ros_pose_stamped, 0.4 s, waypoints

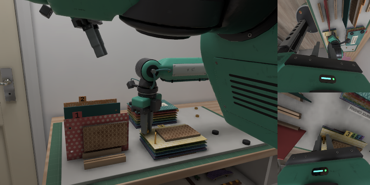R 473 107 909, -1 0 -100, 51 -86 -1, 16. L 437 264 1176, -15 -34 -93, 92 -40 0, 28. Base. Camera -116 355 1211, 91 -33 -26, -34 -94 2
right_pose: {position: {x: 0.4733, y: 0.1074, z: 0.9092}, orientation: {x: -0.965, y: -0.264, z: 0.006, w: 0.002}}
right_gripper: {position: 0.0163}
left_pose: {position: {x: 0.4371, y: 0.2645, z: 1.1758}, orientation: {x: 0.822, y: 0.537, z: -0.158, w: 0.105}}
left_gripper: {position: 0.0278}
base: {forward: 0.0000, left: 0.0000, turn_left: 0.000}

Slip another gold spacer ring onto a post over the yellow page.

right_pose: {position: {x: 0.4727, y: 0.1070, z: 0.9075}, orientation: {x: -0.966, y: -0.259, z: 0.002, w: 0.002}}
right_gripper: {position: 0.0283}
left_pose: {position: {x: 0.4370, y: 0.2641, z: 1.1759}, orientation: {x: 0.822, y: 0.537, z: -0.158, w: 0.105}}
